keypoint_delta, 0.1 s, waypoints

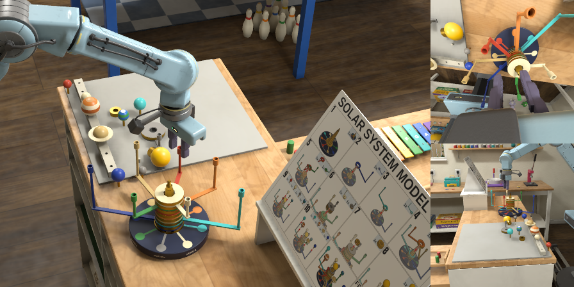R -46 1027 1173, -1 100 0, 68 1 -73, 28. Base. Camera 1236, 3 66 75, 100 -4 0

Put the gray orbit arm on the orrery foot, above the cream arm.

R487509555500500499502500501 B500500500
